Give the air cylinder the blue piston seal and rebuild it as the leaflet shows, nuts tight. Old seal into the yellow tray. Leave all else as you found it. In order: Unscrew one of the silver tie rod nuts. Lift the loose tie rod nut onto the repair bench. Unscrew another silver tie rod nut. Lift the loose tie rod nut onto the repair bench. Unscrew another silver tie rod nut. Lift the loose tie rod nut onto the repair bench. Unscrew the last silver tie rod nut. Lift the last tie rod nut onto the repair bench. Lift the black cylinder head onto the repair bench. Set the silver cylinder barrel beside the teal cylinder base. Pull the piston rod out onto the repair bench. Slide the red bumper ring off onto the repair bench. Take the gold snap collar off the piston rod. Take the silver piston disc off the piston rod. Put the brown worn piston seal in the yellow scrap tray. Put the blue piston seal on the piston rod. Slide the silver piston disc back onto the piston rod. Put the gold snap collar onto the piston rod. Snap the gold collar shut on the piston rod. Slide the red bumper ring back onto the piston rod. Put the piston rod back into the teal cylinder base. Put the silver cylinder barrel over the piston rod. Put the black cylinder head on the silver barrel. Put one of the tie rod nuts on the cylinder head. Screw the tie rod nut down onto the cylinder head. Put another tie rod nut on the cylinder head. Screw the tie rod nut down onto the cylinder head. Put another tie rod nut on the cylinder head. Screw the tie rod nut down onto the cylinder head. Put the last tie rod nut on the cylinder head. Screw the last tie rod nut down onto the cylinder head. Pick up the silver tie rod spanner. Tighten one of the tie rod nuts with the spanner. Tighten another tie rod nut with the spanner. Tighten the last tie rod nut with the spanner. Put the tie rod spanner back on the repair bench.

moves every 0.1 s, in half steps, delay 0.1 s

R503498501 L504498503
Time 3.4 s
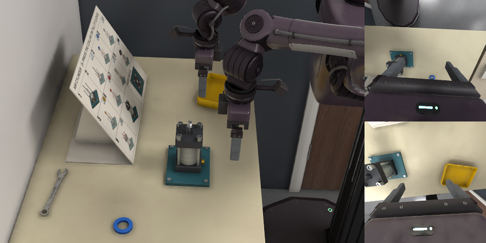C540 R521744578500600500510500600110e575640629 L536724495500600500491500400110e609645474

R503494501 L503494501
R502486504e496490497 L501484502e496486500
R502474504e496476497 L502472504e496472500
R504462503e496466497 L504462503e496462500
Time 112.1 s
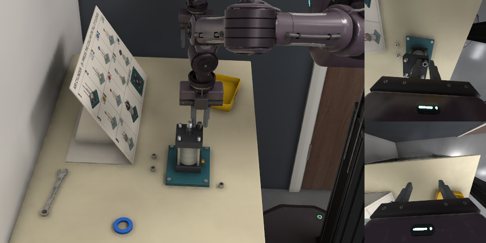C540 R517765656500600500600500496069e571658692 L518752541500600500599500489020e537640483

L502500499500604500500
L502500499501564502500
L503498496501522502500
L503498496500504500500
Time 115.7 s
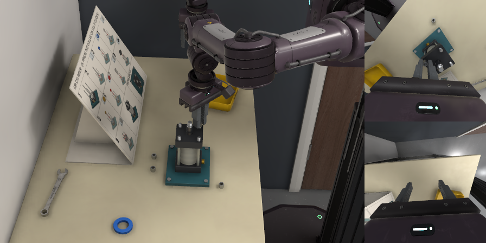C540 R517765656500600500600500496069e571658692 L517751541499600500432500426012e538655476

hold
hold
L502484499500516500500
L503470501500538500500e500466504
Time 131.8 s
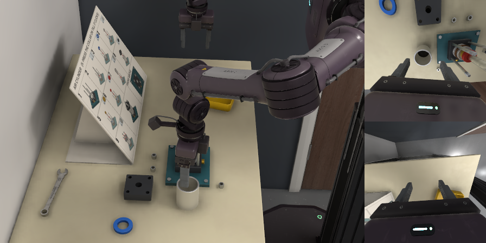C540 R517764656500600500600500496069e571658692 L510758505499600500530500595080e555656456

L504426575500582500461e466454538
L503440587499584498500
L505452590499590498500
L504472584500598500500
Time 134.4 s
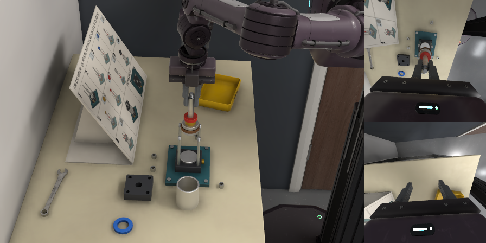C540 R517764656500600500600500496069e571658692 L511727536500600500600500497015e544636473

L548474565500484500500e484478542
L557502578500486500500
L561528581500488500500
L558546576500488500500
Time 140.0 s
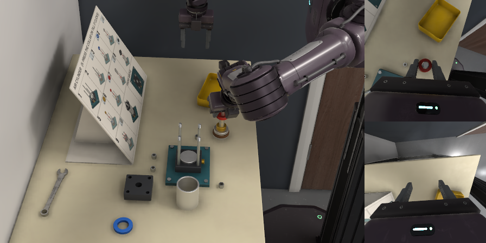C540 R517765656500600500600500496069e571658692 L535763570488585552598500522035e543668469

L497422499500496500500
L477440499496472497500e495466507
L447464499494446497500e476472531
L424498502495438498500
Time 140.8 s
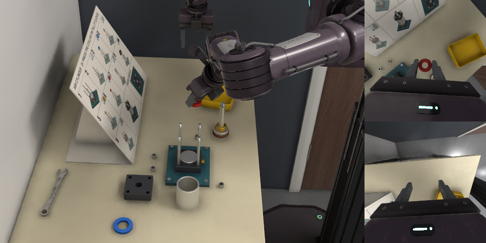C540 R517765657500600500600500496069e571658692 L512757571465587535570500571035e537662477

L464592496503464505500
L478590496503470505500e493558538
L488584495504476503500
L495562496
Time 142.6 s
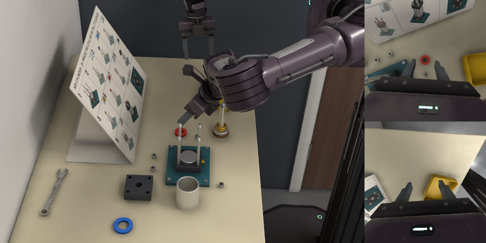C540 R521766639510596475599493510069e568660691 L509765568455585528553500585049e536670479

R523510386472488494500 L546410467496532497500
R524510388473490496500 L563432460498544496497
R524510388473490496500e463524468 L574488465499550498500
R524512388473488496500e462532463 L579544474500554500500
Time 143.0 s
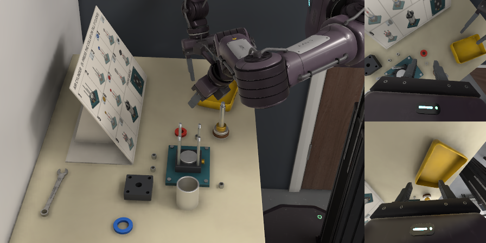C540 R525769614518588457597491522069e561666686 L518746561465587536572500570043e545659465

R525516389471488497500e467542463 L569580493502552499500
R524520392467488497500e470548461 L552592518504546500500
R524524404463488499500 L536586542505542502500
R523524420463490499500 L525568552505536502500
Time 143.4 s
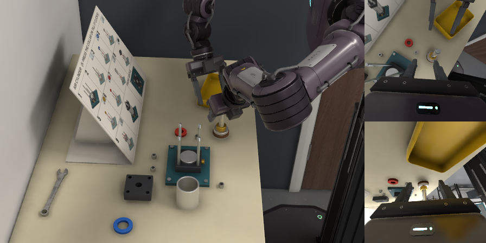C540 R531772589525576440594495533069e554674678 L533761559481586547593500538043e551666459

R515514456475494500500 L515536537504520503500
R507504487 L508510511501506502500
R504498498
hold
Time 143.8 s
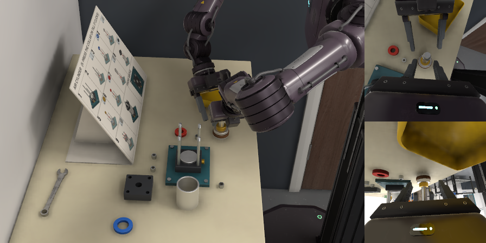C540 R533776578529564429592500538069e553682674 L536771567488585552598500522043e546672466

R501500497 L500500500
R502514483 L498510508
R505526468 L497522515
R508530464 L496526518
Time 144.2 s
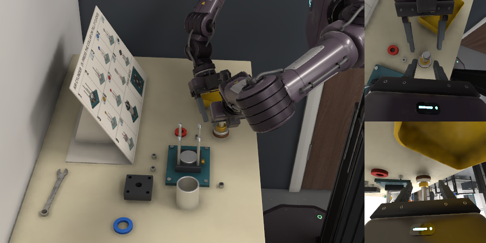C540 R534777576529564429592500538069e552683672 L536772567488585552598500522043e545673466

R513528468 L497524515
R511516483 L500512509
R504504495 L504502503
hold
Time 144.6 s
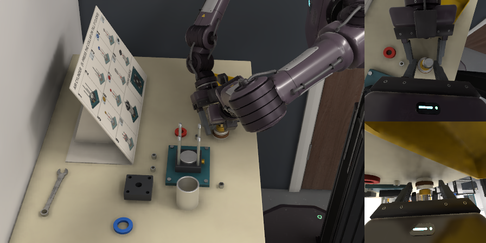C540 R536783569529564429592500538069e550688667 L535777570488585552598500522043e543676470

R503498501500500500460 L502500499500500500460
R503498501500500500460 L502500499500500500460
R503500501500500500460 L502498499500500500460
L503498501
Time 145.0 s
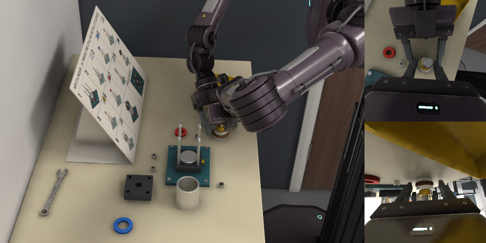C540 R536782569529564429592500538069e550688667 L535777570488585552598500522037e543676470

L503498501500500500470
R502498499500500500460
R504498500500500500460
R504498500500500500490
R504498500500500500490
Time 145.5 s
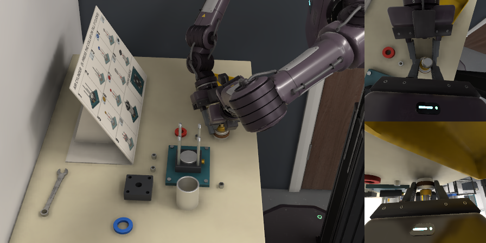C540 R535783569529564429593501538046e550688667 L535776570489585552598500522029e543676470

R504498500500498500490
hold
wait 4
L498492501
L500486500
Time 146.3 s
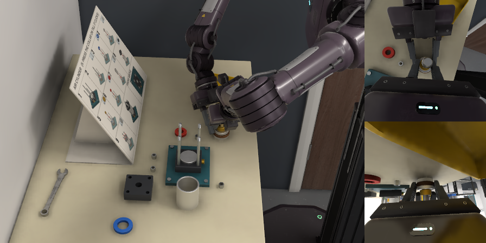C540 R535782569529564429592501538046e550688667 L535776570489585552598500521029e543676470

L498480501
L499478503
L500488500
hold
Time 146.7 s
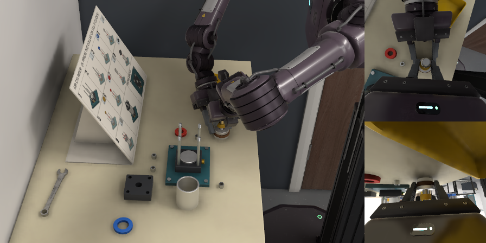C540 R535782569529564429592501538046e550687667 L535773570489585552598500522029e543675469

L500498500
hold
R503500501500500500524
hold
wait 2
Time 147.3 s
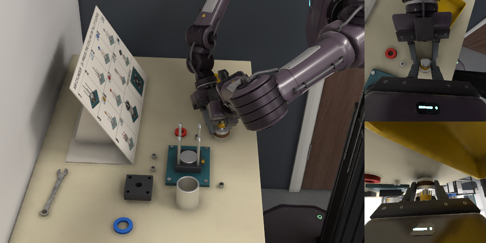C540 R536782569529564429592501538052e550688667 L535773570489585552598500522029e543674469

hold
hold
R501496502
R496484514
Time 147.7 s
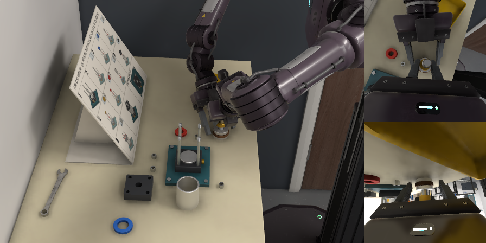C540 R536782570529564429592500538070e550688667 L535773570488585552598500522029e543674469

R489472531503500501500
R483464545509500504500
R482460559517500507500 L503494501e495490503
R478462577526500511500 L503466501
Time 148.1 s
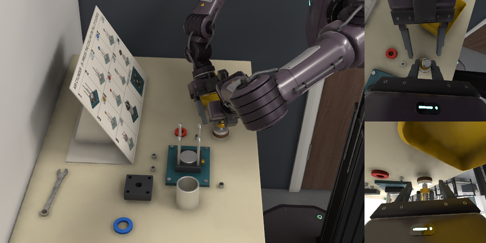C540 R532776577527568432592501538070e551683671 L535773570488585552598500522029e543674469

R473468594531500511500 L503436501
R473474603531500511500 L504422498
R474480604529500512500 L503418496
R472486605526500511500 L504424486
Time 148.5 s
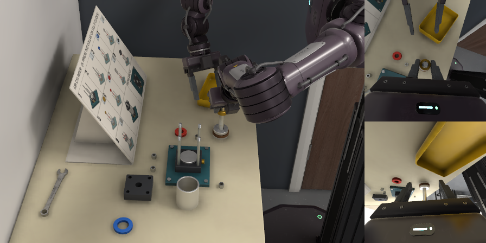C540 R526770598520584449593500538070e554670679 L535759570488585552598500522029e544668467

R473490607526500511500 L506440472
R473492607528500510500 L509486445
R473494607531498511500 L512530421e567508442
R472496605532498513500 L511558415e571524446
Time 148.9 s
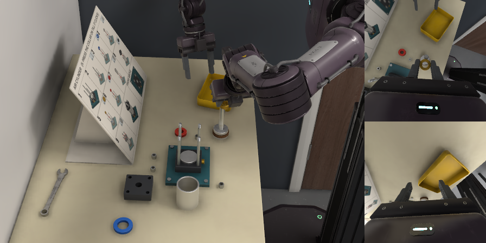C540 R520768622513594467593501538070e560662685 L536752561488585552598500522029e551661458

R473498603534500514500 L510570420e566534458
R478500586538502516500 L513580430
R484498563538500516500 L510584442e536534483
R491498534524500510500 L506582460
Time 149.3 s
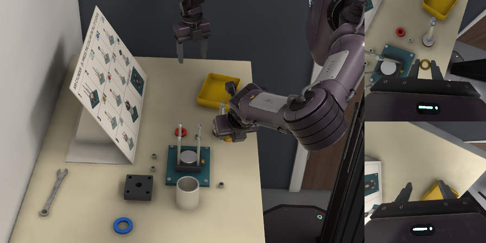C540 R514767643502600493593501538070e562658687 L538768545489585552598500522029e566667449

R498500510508500502500 L505576475
L502556487
L501534497500500500514
L503516501
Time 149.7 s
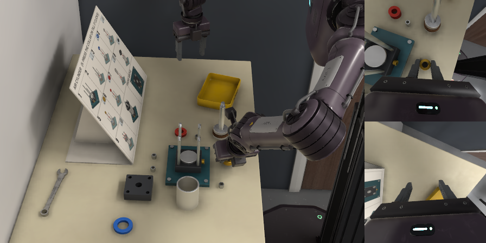C540 R513767646500600500592500538070e561657686 L538783540489585552598500522029e567674449

hold
R502498499
hold
hold
hold
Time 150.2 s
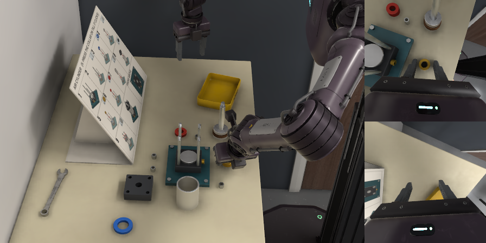C540 R513767646500600500592500538070e561657686 L539784540489585552598500522043e566675450

hold
R505500502 L501498502
hold
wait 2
L505472488501500502503
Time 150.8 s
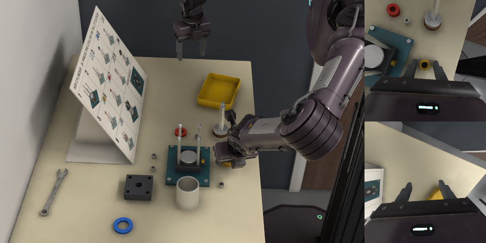C540 R514768646500600500592500538070e561657686 L538784540489585552598500522043e566675450

L507448487501500502511
L502452526500500500500
L496466570499500498516
L490480592e422512548
